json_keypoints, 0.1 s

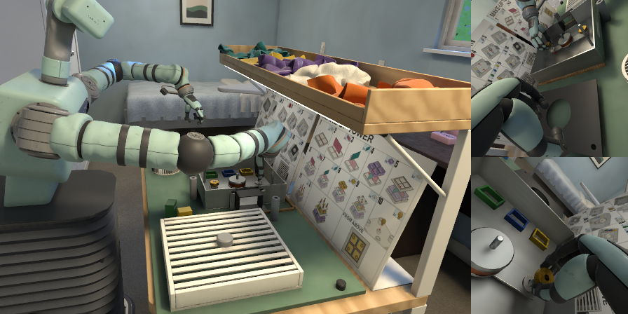R 660 -40 66, 2 8 -100, 17 98 8, 21, tips 12 22 105, 18 55 106, 3 56 105. L 499 285 145, 1 0 -100, -64 77 0, 19, tips 14 -17 90, 14 -61 92, 5 -36 62. Base. Camera 296 -978 521, 27 89 -37, 96 -27 4
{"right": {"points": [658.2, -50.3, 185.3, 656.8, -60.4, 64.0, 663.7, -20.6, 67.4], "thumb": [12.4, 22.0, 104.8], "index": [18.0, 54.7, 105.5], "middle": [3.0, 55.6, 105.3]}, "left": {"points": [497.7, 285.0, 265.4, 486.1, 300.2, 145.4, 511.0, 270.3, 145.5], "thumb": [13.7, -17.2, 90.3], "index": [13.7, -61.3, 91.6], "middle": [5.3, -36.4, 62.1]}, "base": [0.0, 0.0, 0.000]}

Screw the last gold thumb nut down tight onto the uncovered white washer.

{"right": {"points": [657.7, -50.2, 179.6, 657.6, -52.6, 59.0, 661.8, -28.0, 61.1], "thumb": [12.4, 28.0, 102.8], "index": [18.0, 51.7, 104.5], "middle": [3.0, 53.6, 104.3]}, "left": {"points": [497.8, 284.8, 265.4, 486.0, 300.2, 145.4, 511.2, 270.0, 145.5], "thumb": [13.8, -17.2, 90.3], "index": [13.3, -61.3, 91.6], "middle": [5.3, -36.5, 61.8]}, "base": [0.0, 0.1, 0.000]}
